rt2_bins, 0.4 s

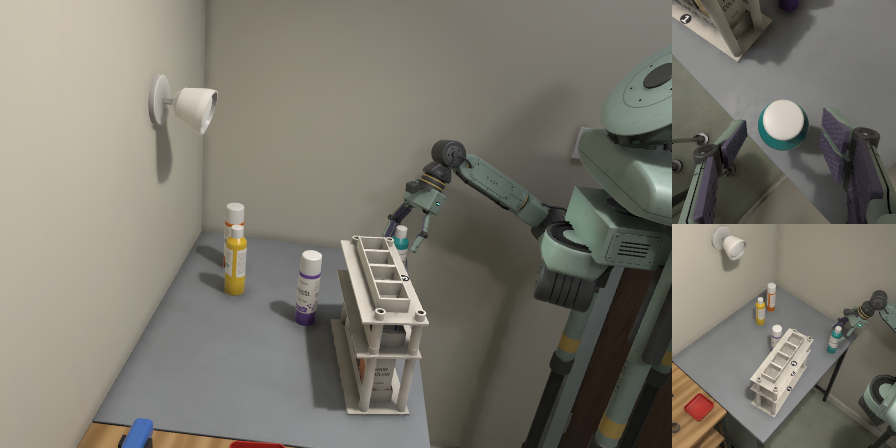R 541 -262 139, 36 35 -87, 70 -71 0, 74. Base. Camera 730 1084 800, -1 -90 -43, -99 -4 11

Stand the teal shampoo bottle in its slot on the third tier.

0 133 133 104 128 128 128 158 128 128 128
